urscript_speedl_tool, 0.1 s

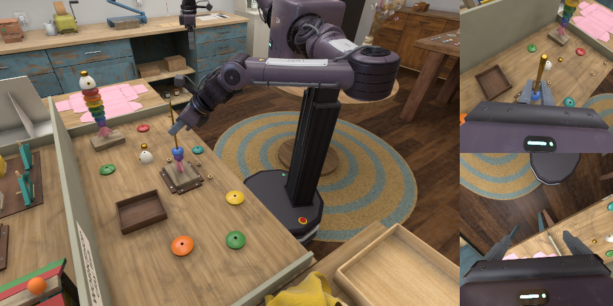R -173 317 1226, -1 100 0, 12 1 -99, 110. L -170 423 662, -69 71 16, 22 0 97, 16. Camera 626, 0 61 79, 100 0 0

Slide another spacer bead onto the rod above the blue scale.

speedl(in_tool([0.000, 0.000, 0.000, 0.00, 0.00, 0.00]), a=5) # right
rq_move(0) # right
speedl(in_tool([-0.112, 0.003, 0.108, 0.00, 0.00, 0.00]), a=5) # left
rq_move(227) # left
